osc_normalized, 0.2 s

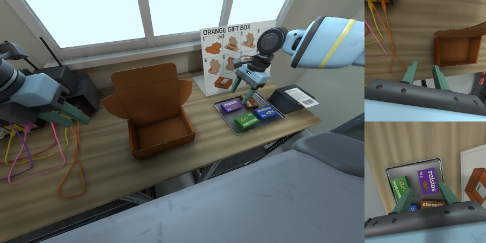R 501 -383 91, -2 18 -98, 100 9 0, 66. L 446 176 203, 14 -18 -97, -23 -96 14, 40. Base. Head -18 53. Camera 187 -23 445, 57 -19 -80, -31 -95 0

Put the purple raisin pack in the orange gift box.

[0.026, 0.001, -0.117, 0.000, 0.000, -0.007, -0.31, 0.000, 0.000, 0.000, 0.000, 0.000, 0.000, 0.28, 0.000, 0.000, 0.000, 0.000, 0.000]
